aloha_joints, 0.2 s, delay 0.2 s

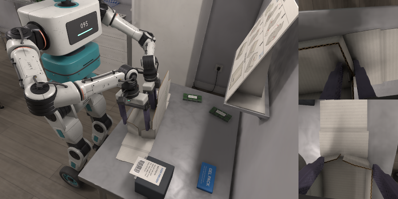R joints 79 36 -89 102 72 -84 -22, 485 -140 72, 15 0 -99, -99 2 -15, 105. L joints 58 22 -72 95 52 -94 72, 482 75 19, 17 2 -99, -11 99 0, 24. Torso joints 393. Base. Camera 770 -697 741, -29 71 -64, 91 42 5
[1.020, 0.377, -1.259, 1.653, 0.903, -1.636, 1.260, 0.18, 1.377, 0.622, -1.547, 1.775, 1.260, -1.458, -0.388, 0.82, 0.393, 0.000, 0.000, 0.000]

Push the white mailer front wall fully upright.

[1.022, 0.372, -1.255, 1.634, 0.901, -1.634, 1.264, 0.18, 1.375, 0.609, -1.546, 1.737, 1.284, -1.463, -0.412, 0.82, 0.393, 0.000, 0.000, 0.000]
